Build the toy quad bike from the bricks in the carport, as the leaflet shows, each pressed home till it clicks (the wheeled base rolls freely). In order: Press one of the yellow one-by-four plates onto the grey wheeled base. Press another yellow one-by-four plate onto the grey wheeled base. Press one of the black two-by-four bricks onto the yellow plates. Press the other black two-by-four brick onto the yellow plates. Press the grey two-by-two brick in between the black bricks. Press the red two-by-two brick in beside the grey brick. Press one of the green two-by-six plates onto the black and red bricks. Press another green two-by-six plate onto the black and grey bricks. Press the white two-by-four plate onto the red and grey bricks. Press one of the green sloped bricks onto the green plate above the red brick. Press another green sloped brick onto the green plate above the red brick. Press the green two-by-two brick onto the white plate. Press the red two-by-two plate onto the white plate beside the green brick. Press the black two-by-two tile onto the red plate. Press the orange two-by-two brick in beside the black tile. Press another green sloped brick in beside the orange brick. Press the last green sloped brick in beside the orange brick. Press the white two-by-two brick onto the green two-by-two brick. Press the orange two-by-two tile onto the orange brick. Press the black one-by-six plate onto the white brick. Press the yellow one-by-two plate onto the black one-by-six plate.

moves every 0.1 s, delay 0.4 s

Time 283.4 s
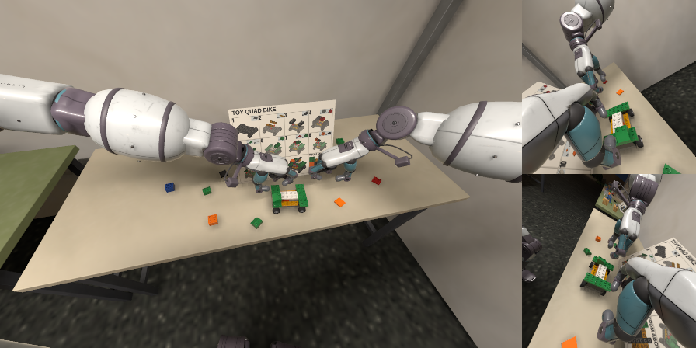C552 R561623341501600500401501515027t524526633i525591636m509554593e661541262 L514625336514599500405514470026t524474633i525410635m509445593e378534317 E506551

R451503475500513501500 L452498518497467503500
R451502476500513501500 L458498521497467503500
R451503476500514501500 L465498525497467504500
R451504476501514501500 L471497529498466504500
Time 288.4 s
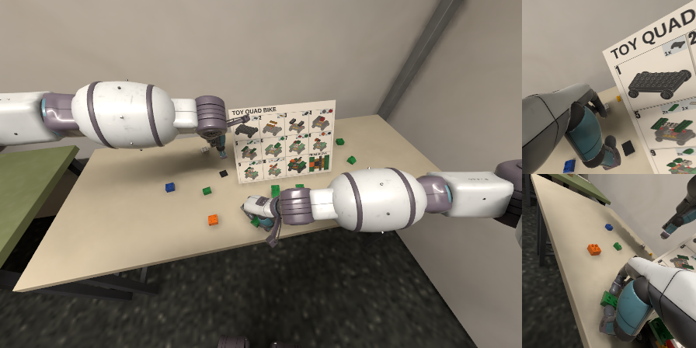C552 R501651317500600500425500566013t524534633i526581635m509555584e633570292 L463621377500600500549500413026t524474633i525410635m509445593e370543311 E506551

R500471501e502478505
R501463502499499500500e503472505
R505462509498493499500e508462503
R511466516496486499500e509452501
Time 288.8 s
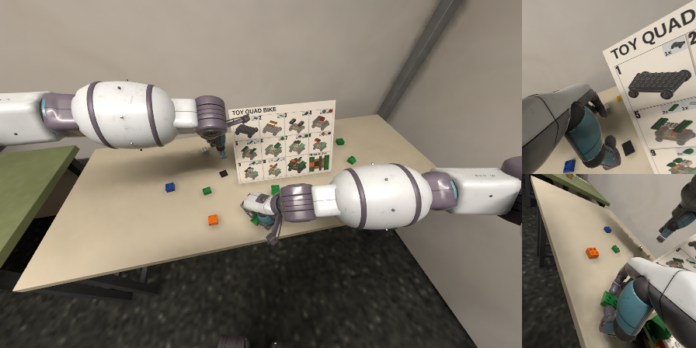C552 R501647317500600500425500566013t524534633i526581635m509555580e634568292 L463621377500600500549500413026t524474633i525410635m509445593e370543311 E506551

R515477523495482500500e508451499
R517488526494480501500e505459499
R517496528494479501500
R517498528494479502500
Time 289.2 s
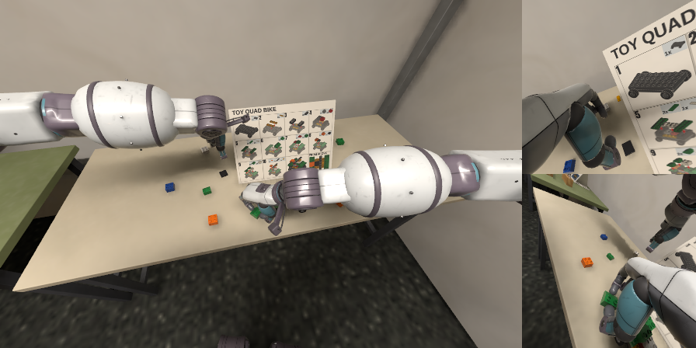C552 R502634318500600500422501563014t524534633i526581635m509556578e636556294 L463621377500600500549500413026t524474633i525410635m509445593e370543311 E506551

R516500528494480502500e498509501
R517502528493479502500e498528501
R518505529493477502500
R515508525494480503500
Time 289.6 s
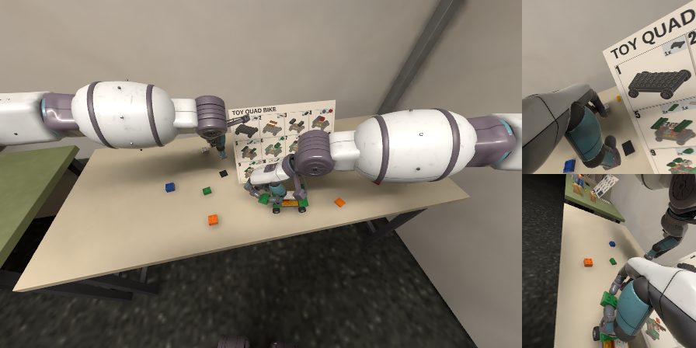C552 R508627327501600493408504539014t524534633i526580635m509556578e638540294 L463621377500600500549500413026t524474633i525410635m509445593e370543311 E506551

R509512516496487502500
R504513506
hold
hold
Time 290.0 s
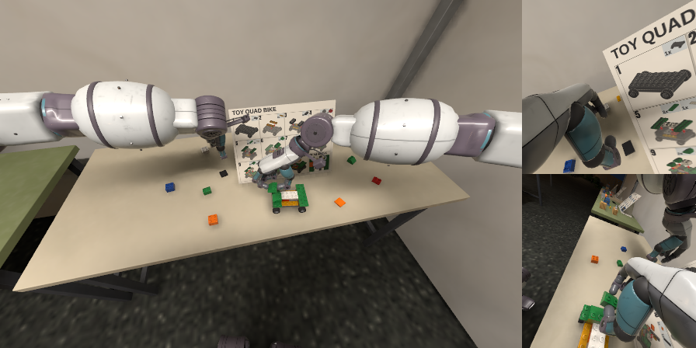C552 R515627338502599485400503509014t524534633i526580635m509556578e636547295 L463621377500600500549500413026t524474633i525410635m509445593e370543311 E506551

hold
hold
R501504501499500502500
R502508501498500504500
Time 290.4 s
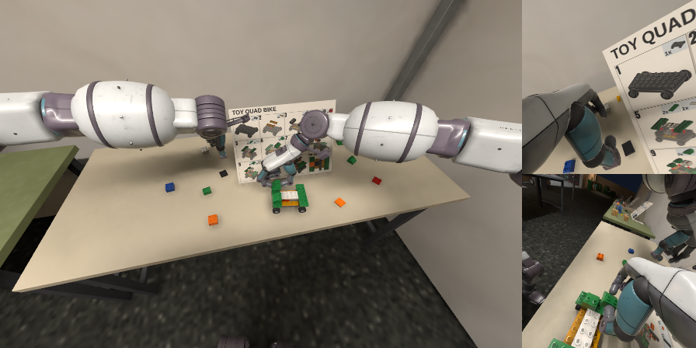C552 R518631342501598481400501497014t524534633i526580635m509556578e634552296 L463621376500600500549500413026t524474633i525410635m509445593e370543310 E506551

R502511501498500505500
R501510501498501505500
R501507500499501504500
hold
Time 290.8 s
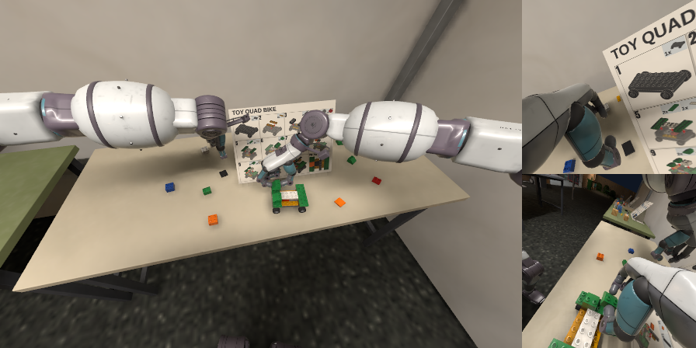C552 R518631342501598481400500497014t524534633i526580635m509556578e634553296 L463621377500600500549500413026t524474633i525410635m509445593e370543311 E506551

R500500500
hold
hold
R500503500499500500500e498498502
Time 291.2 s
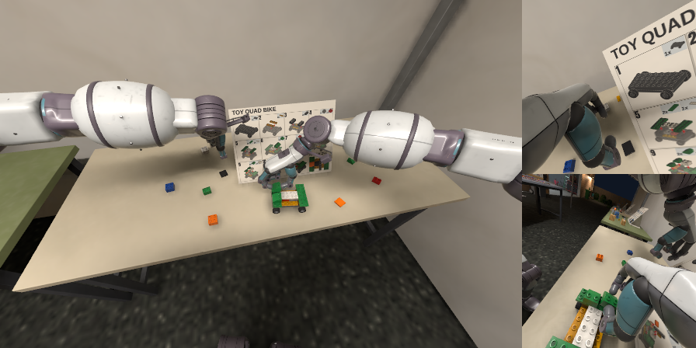C552 R518635342494598479400494498014t524534633i526580635m509556578e635558294 L463621376500600500549500413026t524474633i525410635m509445593e370543311 E506551

R500506499498500500500
R500506499
R500505499
R500503499
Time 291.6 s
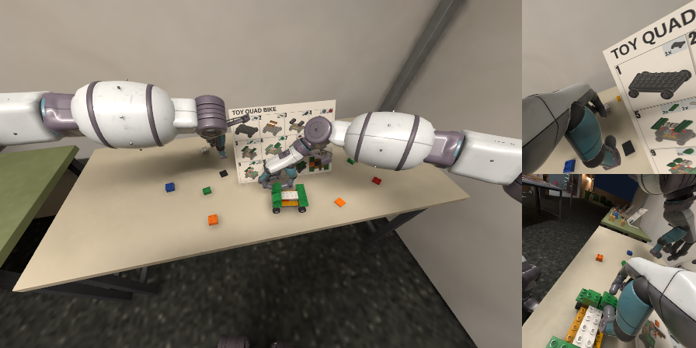C552 R518635342494598479400493498014t524534633i526580635m509556578e635558294 L463621377500600500549500413026t524474633i525410635m509445593e370543311 E506551

R500501498
R500501497
R500501497
R500501499
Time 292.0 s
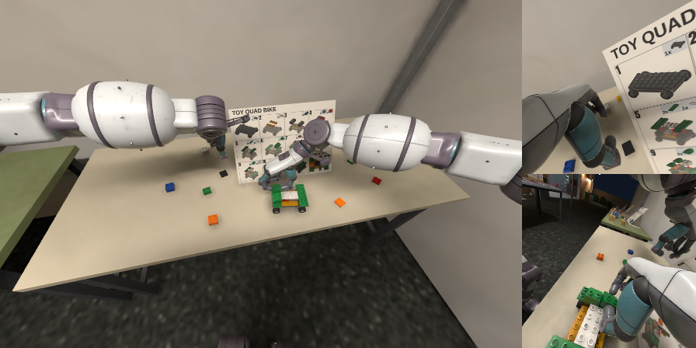C552 R518637342494597477400493498014t524534633i526580635m509556578e635559294 L463621377500600500549500413026t524474633i525410635m509445593e370543311 E506551

R500501501
hold
R500501499
R500501498503500500500
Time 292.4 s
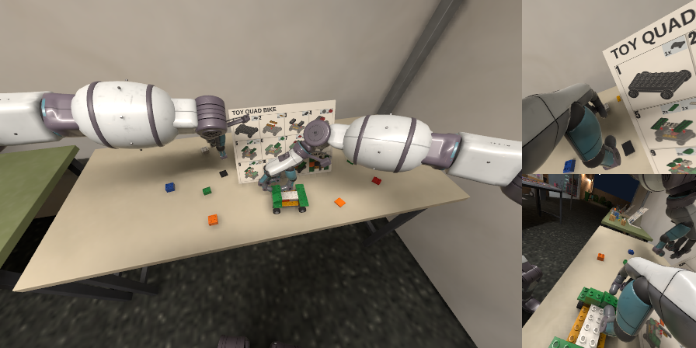C552 R518637341494597477400493498014t524534633i526580635m509556578e635559294 L463621377500600500549500413026t524474633i525410635m509445593e370543311 E506551

R500501498507500500500
R501501498509500501500
R501501498509500501500
R500501499508500501500
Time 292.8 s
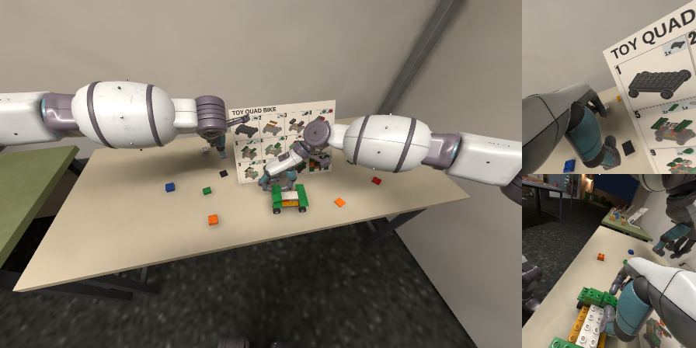C552 R518637341494597478400493498014t524534633i526580635m509556578e635559294 L463621377500600500549500413026t524474633i525410635m509445593e370543311 E506551

R500501499506500500500e504495497
R500502501504500500500
R500503502
R500504502
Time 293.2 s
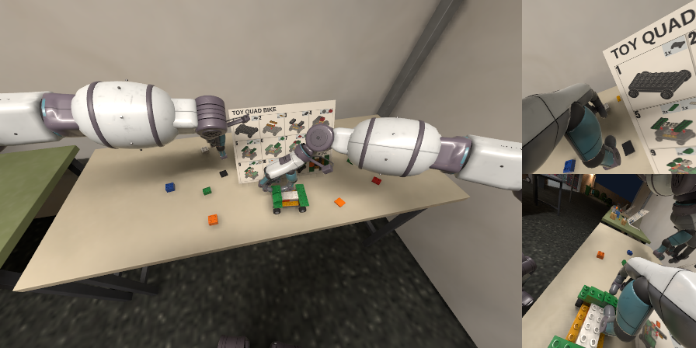C552 R518638341493599489400493497014t524534633i526580635m509556578e638559291 L463621377500600500549500413026t524474633i525410635m509445593e370544311 E506551

R501506501
R501507501
hold
R500505501
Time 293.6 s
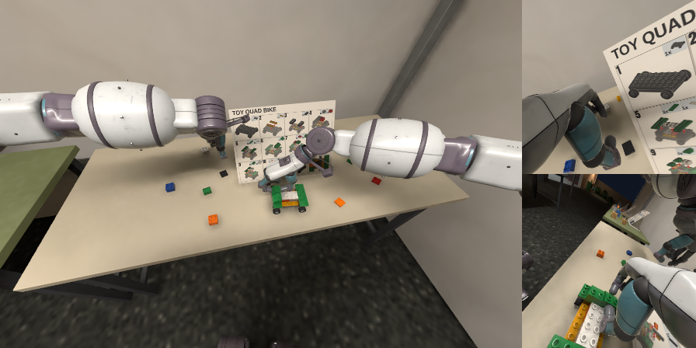C552 R518638341493600494400493497014t524534633i526581635m509556578e639557291 L463621377500600500549500413026t524474633i525410635m509445593e370544311 E506551

R500504501
R501503501
hold
hold
